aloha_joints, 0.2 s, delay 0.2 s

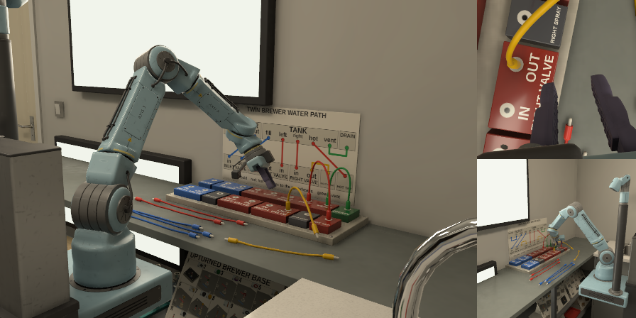R joints -19 33 -35 105 -39 48 64, 553 -160 136, 4 -59 -81, -92 -33 19, 30. Torso joints 539. Base. Camera -575 -856 474, 79 58 -19, 59 -81 2
[-0.339, 0.569, -0.608, 1.840, -0.681, 0.832, 1.121, 0.42, 0.539, 0.000, 0.000, 0.000]

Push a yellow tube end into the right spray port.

[-0.259, 0.374, -0.541, 2.001, -0.782, 0.799, 0.696, 0.42, 0.539, 0.000, 0.000, 0.000]
